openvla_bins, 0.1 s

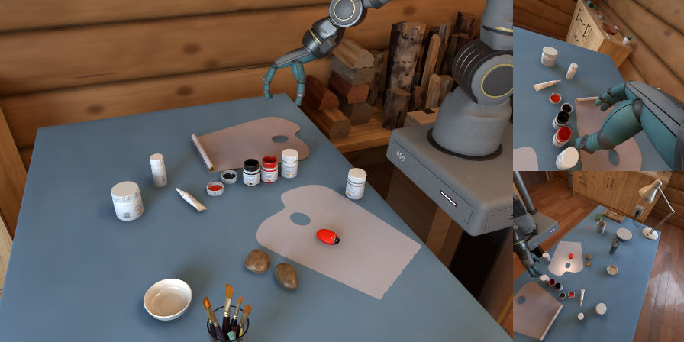R 58 -160 890, -10 92 38, -90 -24 35, 56, tips 13 5 105, 18 74 106, 3 74 105. Camera 1346, 0 -82 -57

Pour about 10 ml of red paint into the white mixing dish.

128 137 136 124 136 138 180 128 128 128 128 128 128 128 128 128
